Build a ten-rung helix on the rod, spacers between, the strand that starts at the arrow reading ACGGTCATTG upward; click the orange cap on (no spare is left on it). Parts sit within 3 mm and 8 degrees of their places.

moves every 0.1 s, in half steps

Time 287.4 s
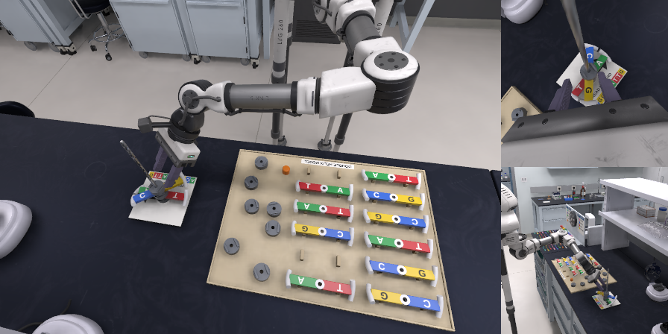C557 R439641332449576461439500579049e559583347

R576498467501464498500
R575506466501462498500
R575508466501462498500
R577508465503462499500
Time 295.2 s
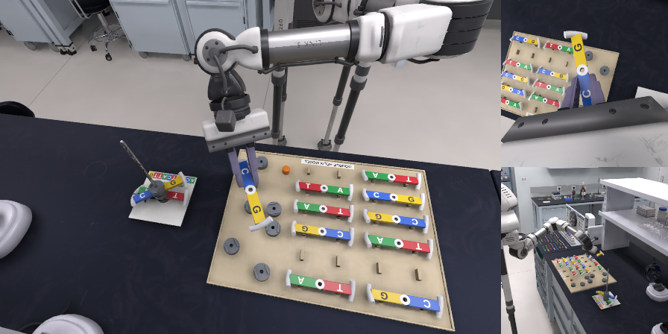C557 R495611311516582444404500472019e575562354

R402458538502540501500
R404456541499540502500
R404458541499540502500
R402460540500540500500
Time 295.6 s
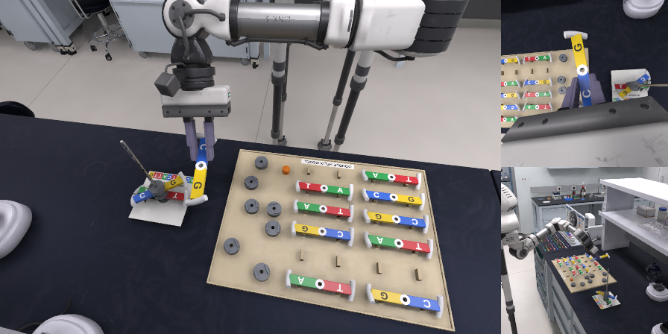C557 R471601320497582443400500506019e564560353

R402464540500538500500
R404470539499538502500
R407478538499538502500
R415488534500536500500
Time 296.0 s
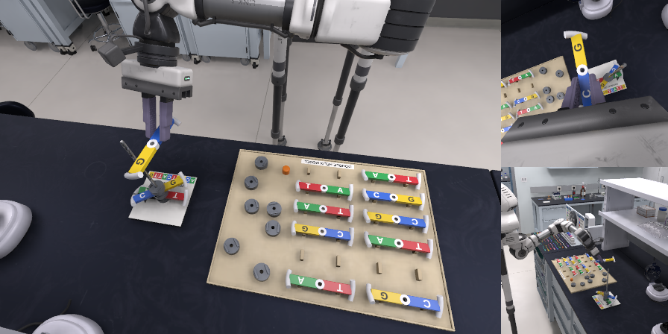C557 R453596327482582446405500531019e552558352

R431498525500530500500
R449504517499522502500
R468504512499514502500
R482504508500508500500
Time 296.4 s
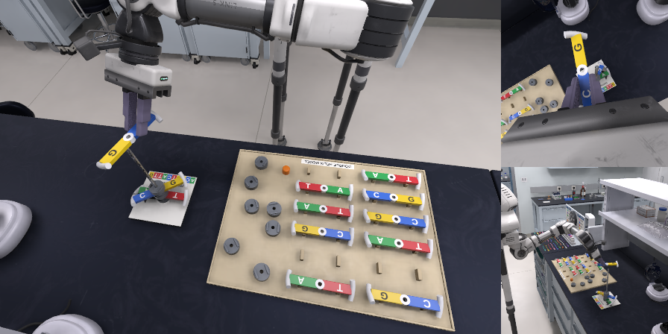C557 R441596331473582449412500547019e545560352

R490502503
R495502502500502500500
hold
hold
hold
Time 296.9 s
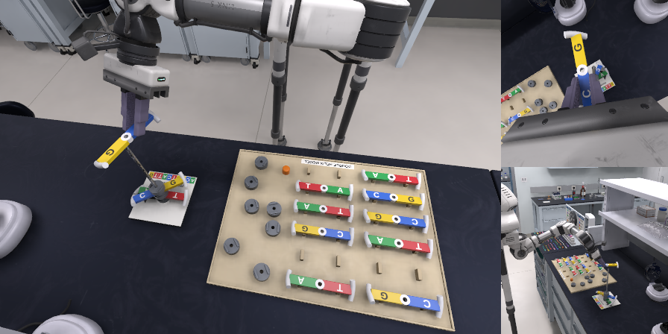C557 R440596332472582450413500549019e544560352

R496500500
R488500504
R481502506
R478504507500498500500
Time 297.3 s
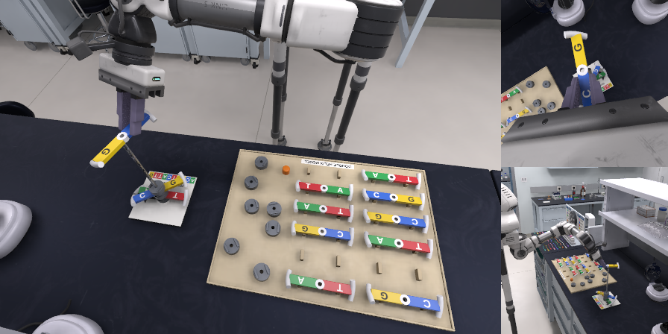C557 R437597333472582450413500549019e542560352

R482506504
R488506504
R495508502
R497510501
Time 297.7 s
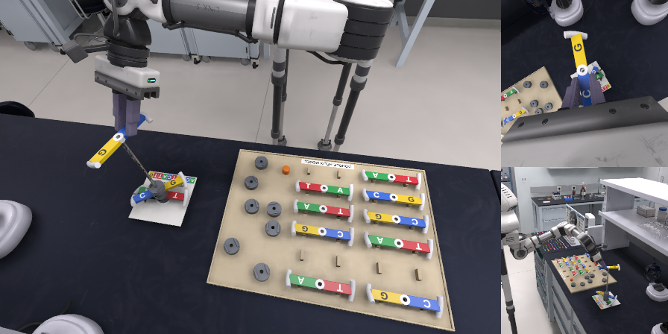C557 R435598333473582450412500548019e539561353

R500512500
R500516500
R500526500
R500540500
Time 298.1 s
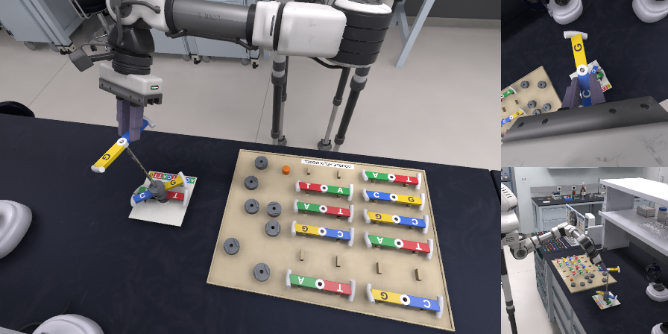C557 R434603333473582450412500548019e539562352

R500558500
R500572500
R500582500
R500588500
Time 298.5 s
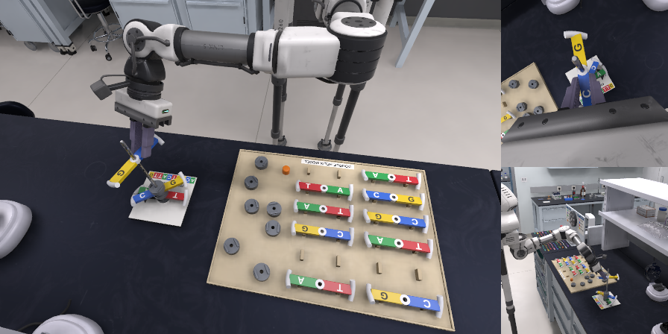C557 R434619333473582450412500548019e539569350

R500590500
R500590500
R500584500
R500576500
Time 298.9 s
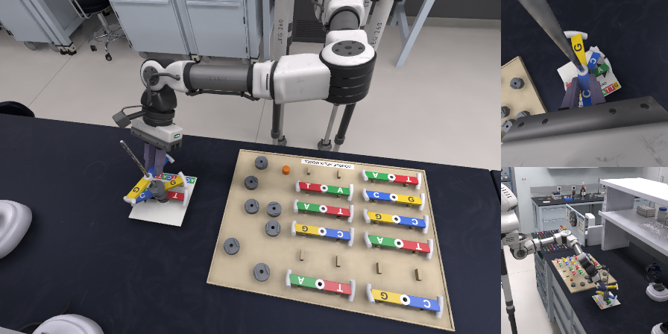C557 R434636333473582450412500548019e538578348

R502562501
R502548501
R499532502
R500520500
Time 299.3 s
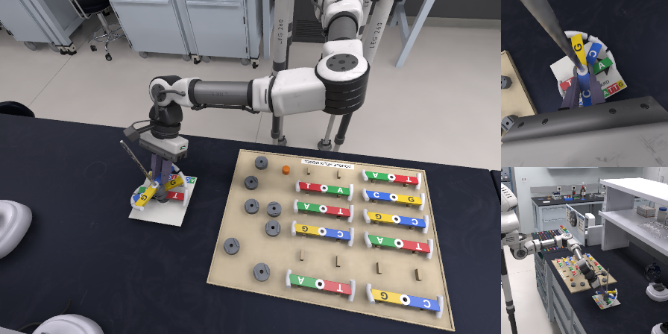C557 R434647333473582449412500548019e538584348

R500508500
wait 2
R500504500
R500502500503500499513
hold
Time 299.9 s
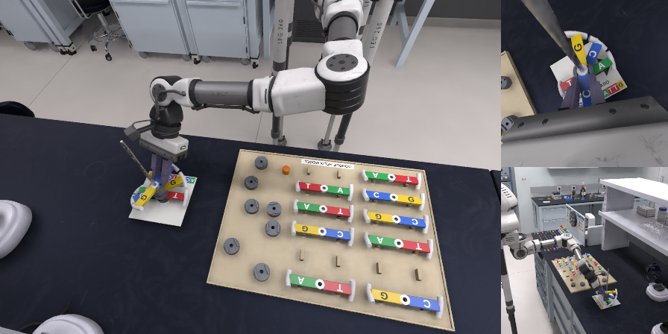C557 R434647334472582449412500548019e538584348

hold
hold
hold
hold
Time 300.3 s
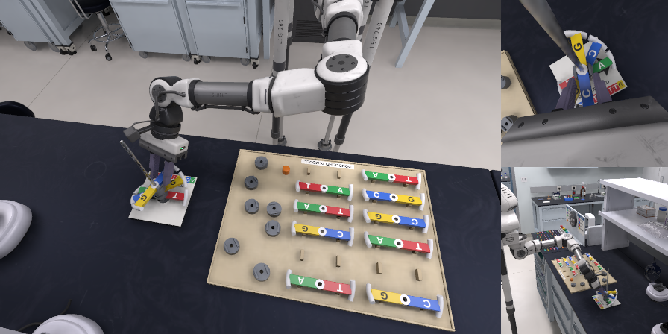C557 R434648334473582450412500548032e538585348

R502496501
R505486508
R511474517
R523456530500496500500
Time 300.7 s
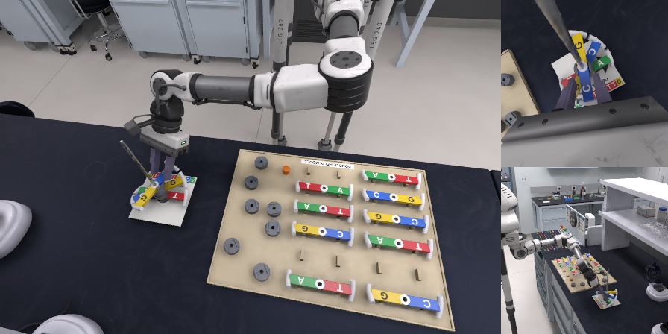C557 R436645335473582450412500548032e539583348

R541444545499492502500
R566448552497484501500
R586462549496476500517
R602474530496470500500
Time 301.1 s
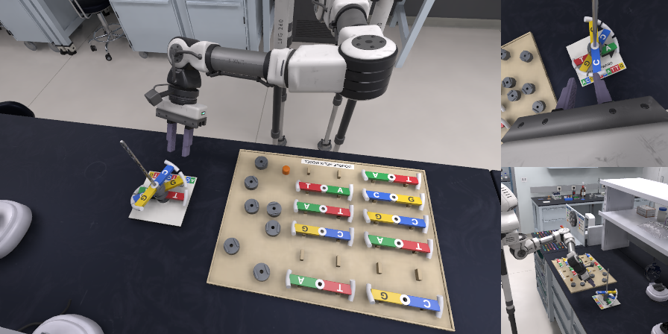C557 R451633347479580444407500536032e546576348

R612486508497468501500
R614502485496466499500
R610516468496466499500
R601538463496466499500
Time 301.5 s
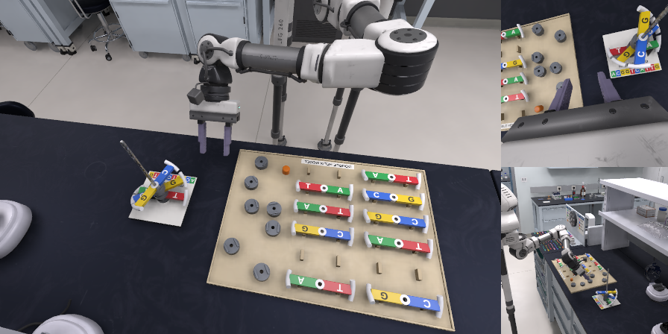C557 R475634343492579439401500512049e560574348

R595558467496468499500
R579564476496472500500
R563560481497476501500
R543544488498484499500
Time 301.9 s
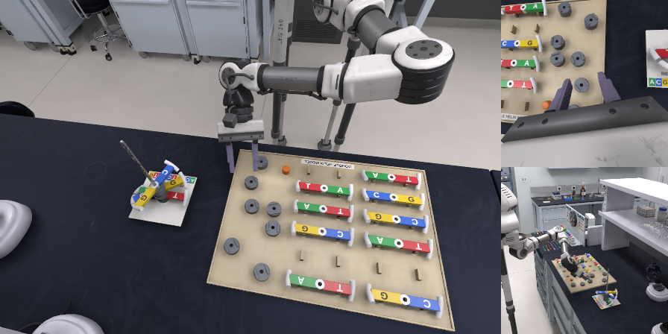C557 R490646339503577436400499494049e571580349

R529530492498490499500
R517518496498494499500
R510510497501496498500
R504504500501498498500
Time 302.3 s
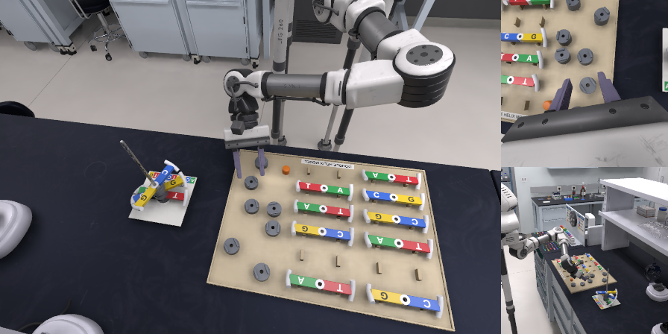C557 R494651338508577436401500488049e572583349

hold
hold
hold
R498514499
R499530497
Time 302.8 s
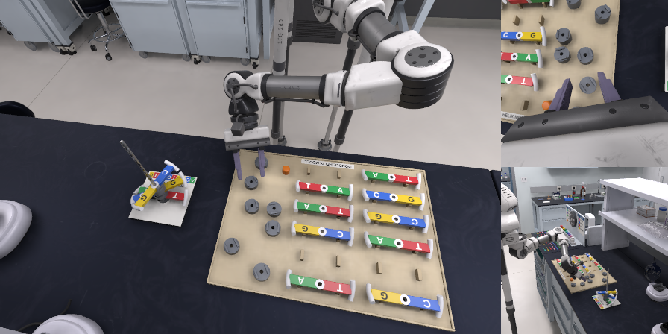C557 R494652338508577436401500488049e572583349

R499542497
R500546500
R500536500
R498522499
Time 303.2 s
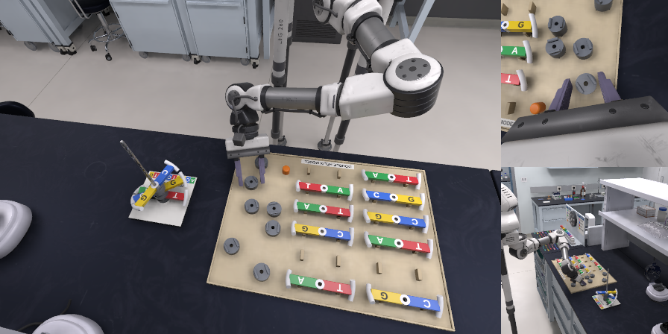C557 R494661338508577436401500488049e571588348

hold
R500502500
R500500500500500500481
hold
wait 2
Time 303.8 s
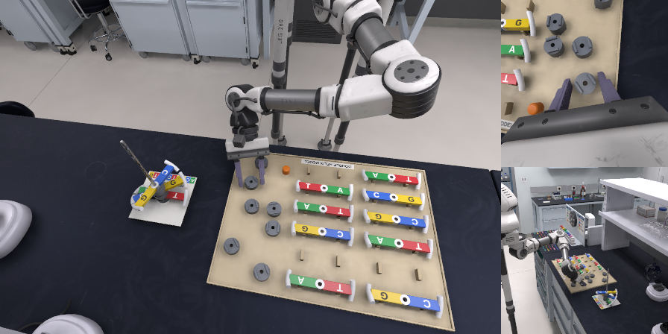C557 R494662338508577436401500488049e570589348

hold
hold
hold
hold
R500486500500500500490
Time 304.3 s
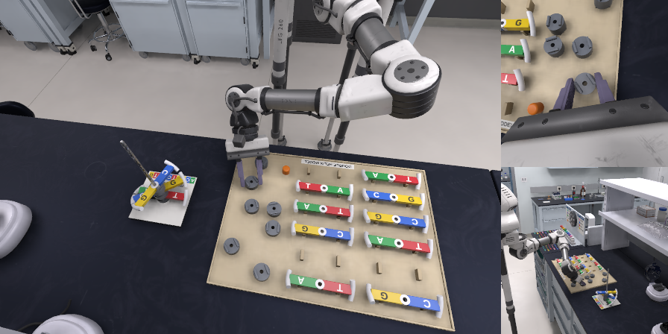C557 R494662338508577436401500488038e570589348

R498468499
R489444500500502500500e497464501
R477424500500506500500
R456414498500510500500
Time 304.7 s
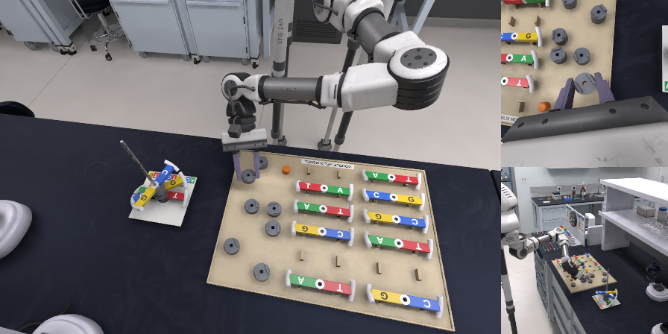C557 R492653337507577436401500489038e570582349

R439414498500512500500
R430414498500514500500
R429414497500516500500
R426416498499516502500
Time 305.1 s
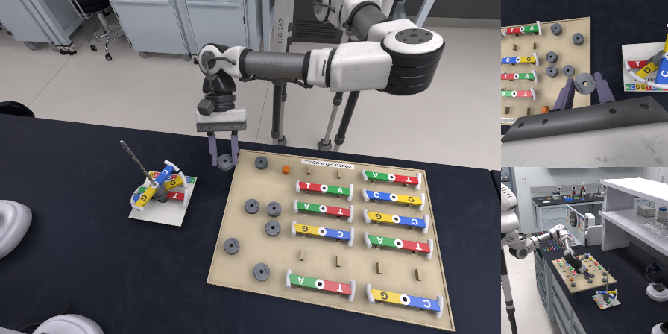C557 R477632337500577436400500500038e562574349

R426416498499516502500
R426416498500516500500
R426416498498516499500
R425416500497516501500
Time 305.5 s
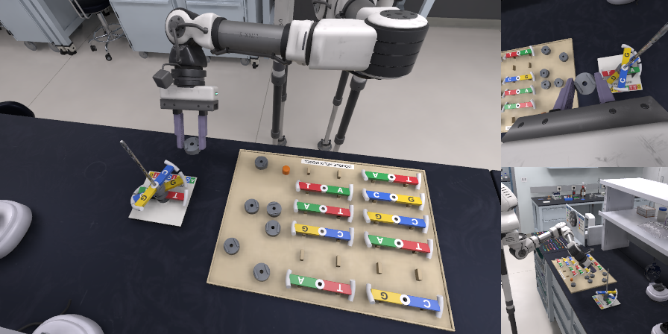C557 R461614336493577436401501512038e552566350

R423418499499516502500
R424426497500516500500
R426438498500516500500
R438460500499512502500
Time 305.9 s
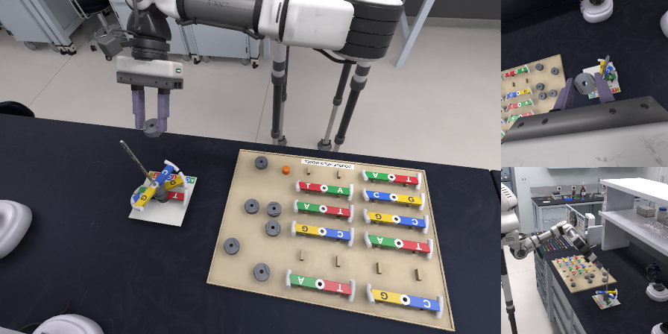C557 R445598335485577438403501524038e541560353

R451478499499508502500
R468494499499506502500
R481502499
R490502498500502500500
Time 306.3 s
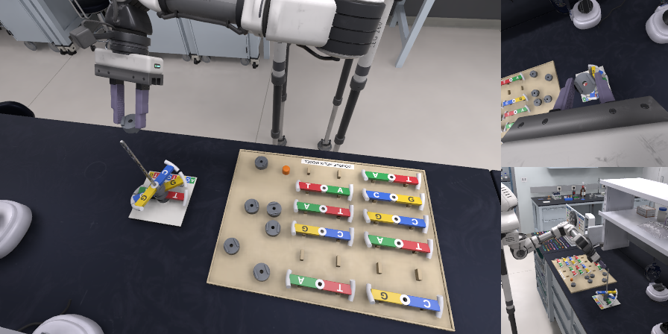C557 R437595335482577438404500528038e535559354

R494500500
hold
R500502500
hold
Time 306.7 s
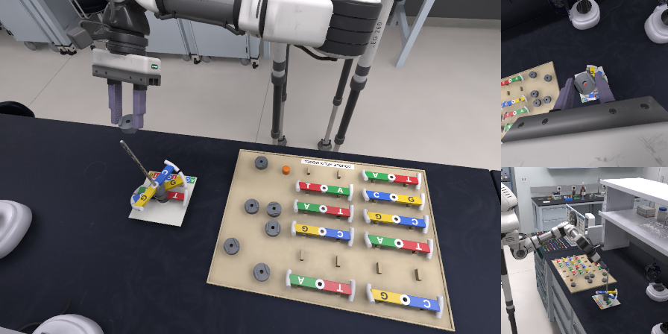C557 R436595335482577439404500529038e534559354

hold
hold
R495500492
R489500483
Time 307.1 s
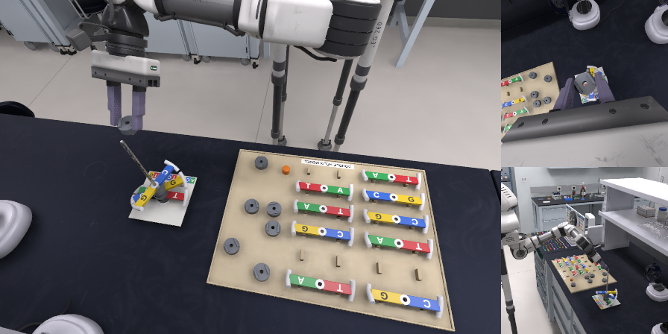C557 R436595334482577439404500528038e534560354

R484500475
R481500471498502499500
R483502477
R489506483
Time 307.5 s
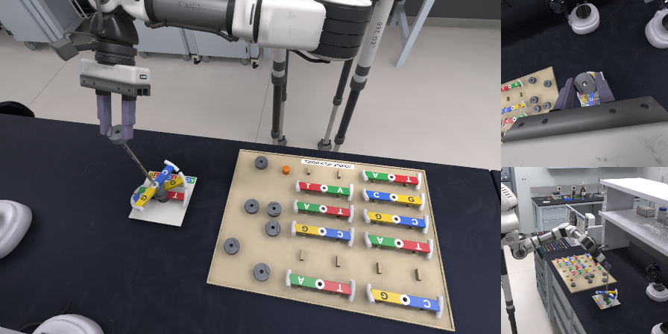C557 R432596329482577438404501529038e532560354

R495508492
R499510497
R500514500
R500518500
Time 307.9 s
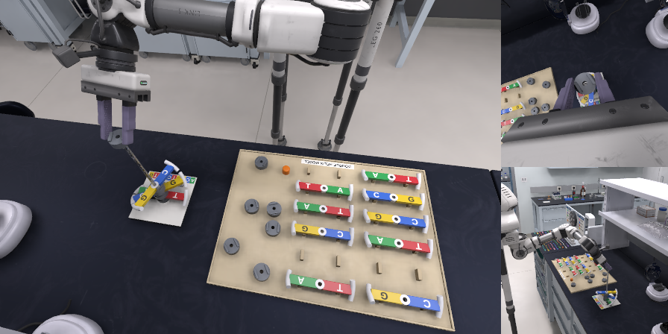C557 R432598328481576438404500529038e531562354

R500532500
R502546501
R500568500
R500586500
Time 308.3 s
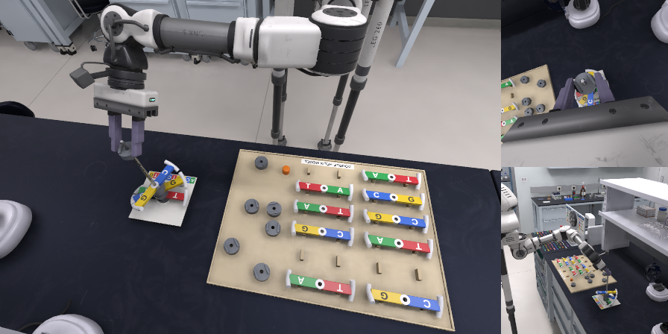C557 R432608328482576438404500529038e531566352

R500600500
R500606500502500501500
R499602502
R499590502
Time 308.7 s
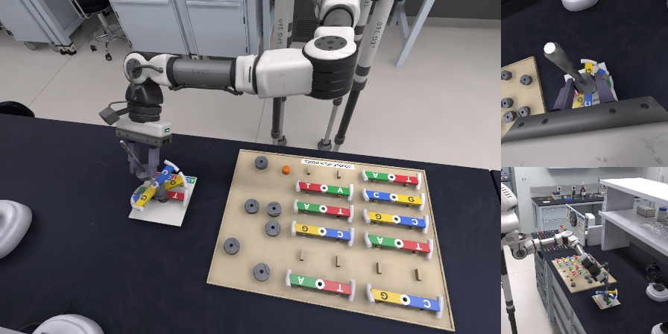C557 R432632328481577439404500529038e531577350

R502574501
R500558500
R499538502
R499524502
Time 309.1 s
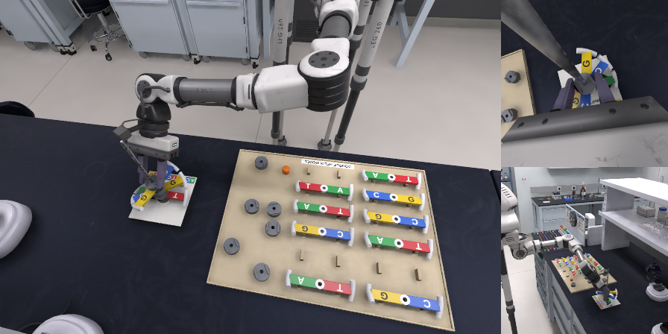C557 R432643328481577438404500529038e530584350

R500510500
hold
hold
R500504500
R500502500500500500511
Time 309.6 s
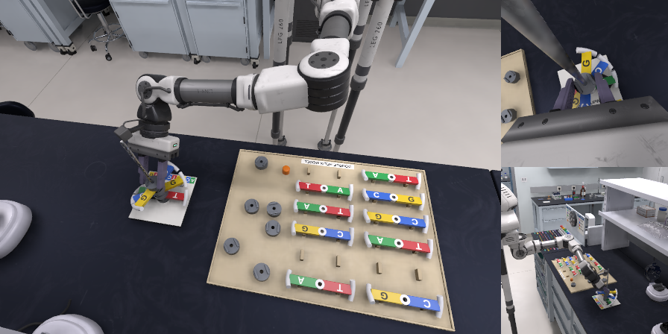C557 R432643328481576438404500529038e530584350

hold
hold
hold
hold
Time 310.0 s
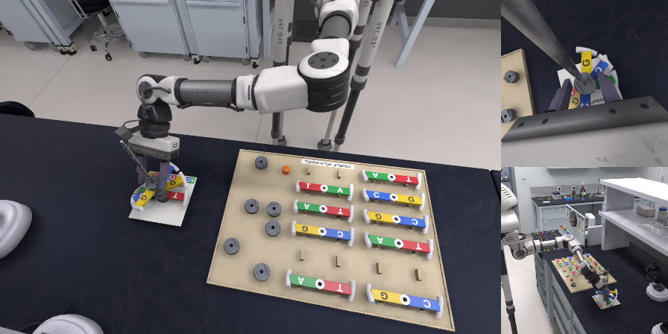C557 R432644328481576438404500529049e530584350

R501498498
R502496501
R504488508
R506476517
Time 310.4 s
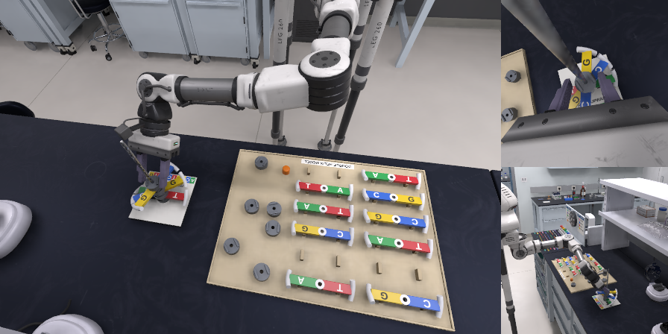C557 R432643329481576438404500529049e530583350

R517458530500498500500
R530450539503494499500
R561462538503482499500
R591482530503472499485
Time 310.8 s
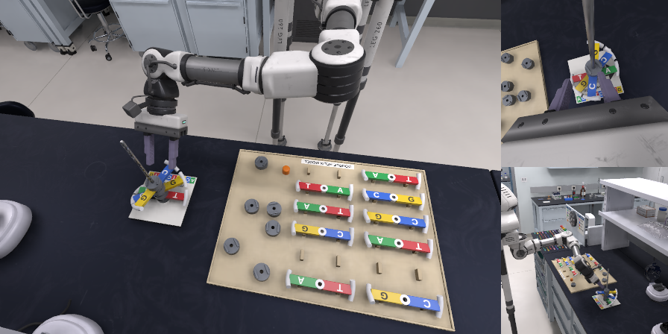C557 R442634337487577438402500521049e534578349

R606494508503464499500
R608500485503462499500
R609504466503462499500
R610506458503460499500e567490497
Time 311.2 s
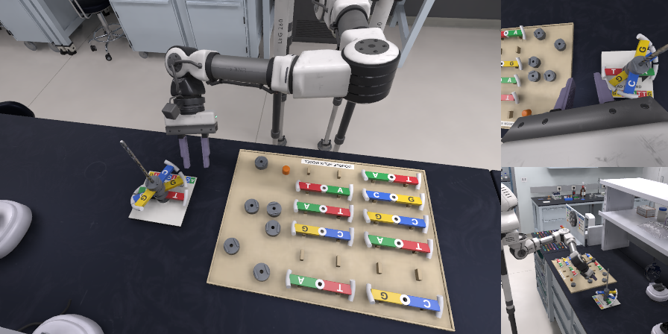C557 R462633335501578437400500497036e547578348

R610508462503460499500e567466504
R612512474501462498500e568470506
R615514483500462500500e569468511
R615518490502462501500e567466514
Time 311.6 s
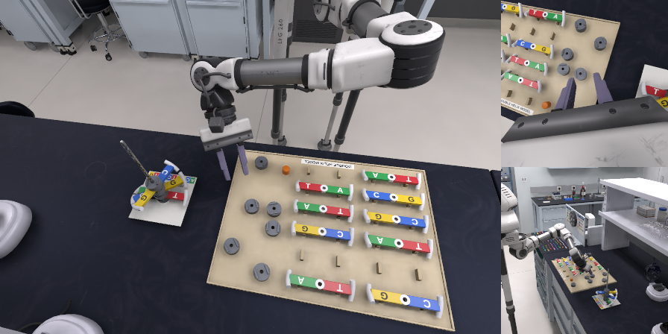C557 R487636329519578441405499469034e562571349

R614516491503462499500e569478515
R616516492503462499500e575498515
R614516491502464501500e578504519
R614518493504464501500
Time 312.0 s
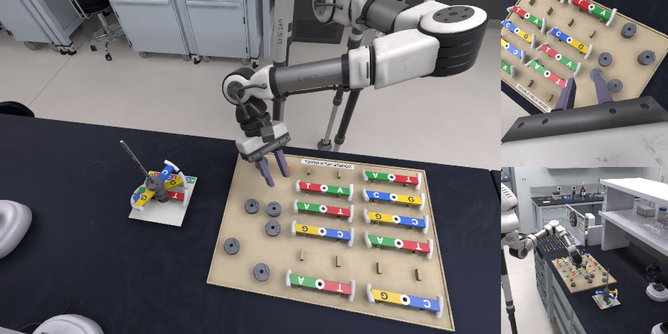C557 R515639327535580450419499442034e578569353

R613518495502462501500
R613516495502462501500
R614516493502464501500
R614516493502464501500
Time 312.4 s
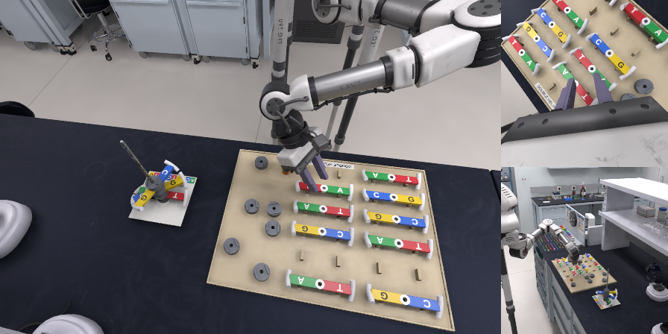C557 R536643327545581461435500424034e595570360

R611516494502462501500
R611516494502462501500
R611516494502464501500
R608516496500464500500
